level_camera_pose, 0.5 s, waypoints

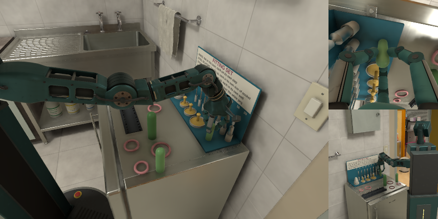R 201 504 540, -1 100 3, -100 -1 1, 20, tips 0 -19 152, 15 9 152, -16 9 152. Base. Camera 588, 1 61 79, 100 -2 0
R550626385499600503400499501020t500500500i500500500m500500500 B500500500

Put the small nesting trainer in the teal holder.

R550626385499600503400499501025t500497500i503501500m497501501
